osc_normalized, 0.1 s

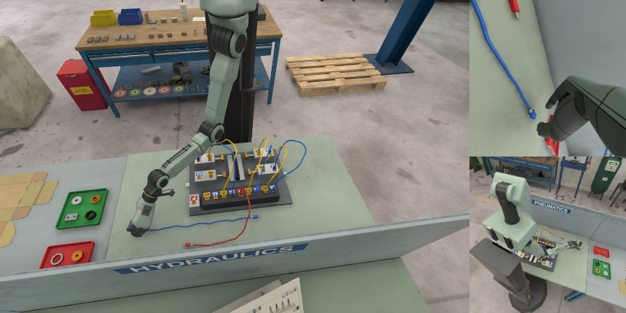R 633 -401 52, 14 -65 -75, 98 17 3, 21, tips 20 28 149, 20 85 150, 8 52 90, -13 49 80. Base. Camera 973 75 1033, -62 -4 -79, -5 100 -1

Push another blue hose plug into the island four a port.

[0.001, -0.001, -0.055, 0.000, 0.001, 0.005, 0.87, 0.000, 0.018, 0.000, 0.001, -0.022, 0.000, 0.000, 0.000, 0.000, 0.000, 0.000, 0.000, 0.000, 0.000, 0.000]
